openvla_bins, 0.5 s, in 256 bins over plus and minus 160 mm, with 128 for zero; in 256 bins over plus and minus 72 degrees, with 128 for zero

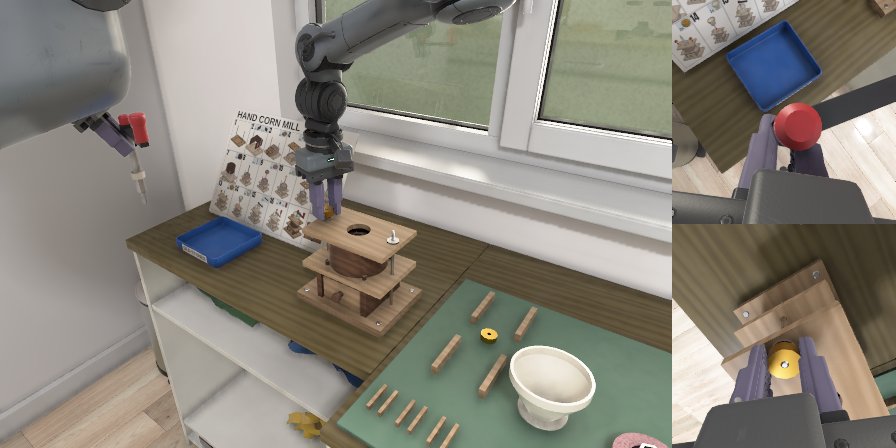R -18 -28 898, 3 87 49, 84 -29 46, 26. L -428 -159 975, 59 67 45, 12 48 -87, 15. Base. Camera 1366, -3 -87 -49

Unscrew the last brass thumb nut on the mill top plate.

128 128 128 125 35 76 0 128 128 128 128 128 128 0 128 128 128
